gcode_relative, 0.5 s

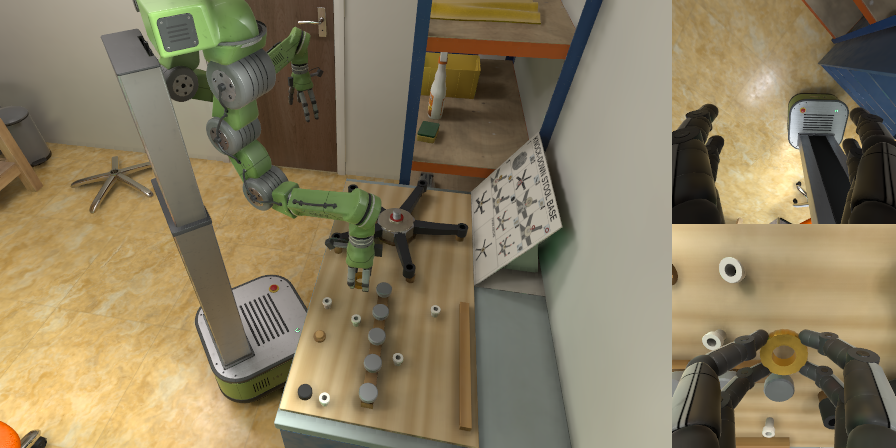R 224 -483 81, 1 -1 -100, 63 78 0, 28, tips 19 -22 145, 18 22 145, -18 23 146, -18 -22 145. L 427 275 164, 0 0 -100, 0 -100 0, 126, tips 18 74 147, 18 -74 147, -18 -74 147, -18 74 147. Base. Camera -169 -1098 991, 33 64 -70, 88 -48 -2

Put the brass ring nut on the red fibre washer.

T1 G91 G1 X83.9 Y32.2 Z53.3 A-0.1 B0.3 C41.6 S12.2
T1 M100 (thumb) 0.3 5.0 -3.5
T1 M100 (index) 0.0 -6.6 -6.0
T1 M100 (middle) 0.0 -7.1 -6.6
T1 M100 (ring) 0.0 7.2 -7.1
T2 G91 G1 X0.2 Y-0.3 Z0.0
